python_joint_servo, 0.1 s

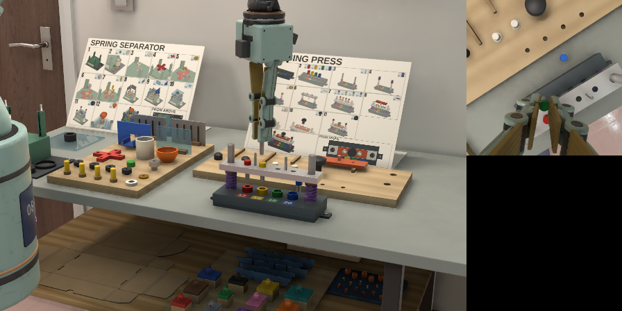R joints -8 31 123 1 25 -12, 644 85 166, 0 1 -100, 32 -95 -1, 14. Torso joints 152. Base. Camera 387 -1381 579, 12 94 -30, 99 -13 0
arm.servo_j([-0.132, 0.549, 2.154, 0.025, 0.435, -0.213])
arm.gripper.move(0.014)
torso.move(0.152)
base.move(0.000, 0.000, 0.000)

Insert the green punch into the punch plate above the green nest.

arm.servo_j([-0.101, 0.538, 2.131, 0.002, 0.470, 0.130])
arm.gripper.move(0.008)
